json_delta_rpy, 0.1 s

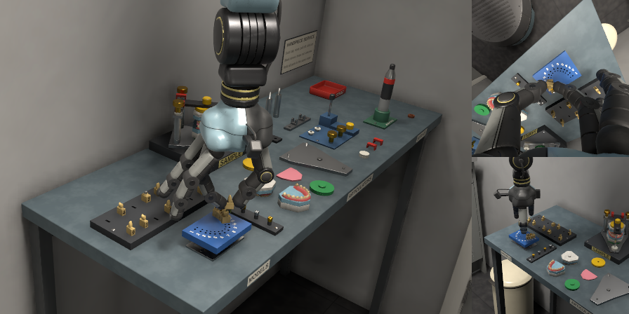R 481 310 93, 1 -1 -100, 41 91 0, 9, tips 0 -18 175, 30 94 176, 0 14 177, -30 107 171. Camera -159 841 589, 68 -57 -45, -60 -79 9

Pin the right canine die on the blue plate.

{"arm": {"position": {"x": 0.1, "y": 0.2, "z": -5.9}, "rotation": {"roll": 0.1, "pitch": 0.0, "yaw": 0.2}, "grip": 0.00}}
